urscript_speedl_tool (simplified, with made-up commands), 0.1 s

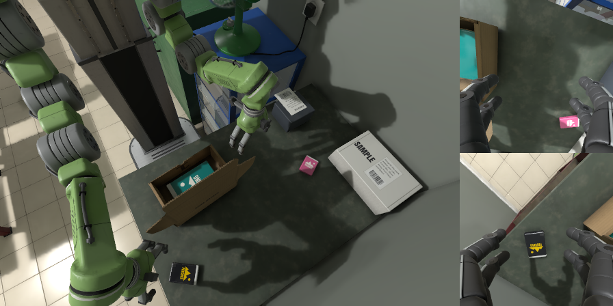R -192 682 -31, 6 100 0, 21 -1 98, 85, tips 19 -50 147, 18 51 147, -18 50 147, -18 -50 146. L 82 669 366, 3 100 -4, 69 1 72, 114, tips 18 68 147, 18 -62 147, -18 -61 147, -18 61 147. Base. Camera 799, 2 91 42, 100 -2 0

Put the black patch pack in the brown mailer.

right: speedl(in_tool([-0.212, -0.009, 0.038, -0.02, -0.03, -0.28]), a=5)
right: rq_move(83)
right: set_thumb([0.000, 0.000, 0.000])
right: set_index([0.000, 0.000, 0.000])
right: set_middle([0.000, 0.000, 0.000])
right: set_ring([0.000, 0.000, 0.000])
left: speedl(in_tool([-0.147, 0.161, 0.008, 0.03, -0.03, -0.18]), a=5)
left: rq_move(43)
left: set_thumb([0.000, -0.035, 0.001])
left: set_index([0.000, 0.000, 0.000])
left: set_middle([0.000, 0.000, 0.000])
left: set_ring([0.000, -0.015, 0.001])
set_base([0.000, 0.000, 0.00])
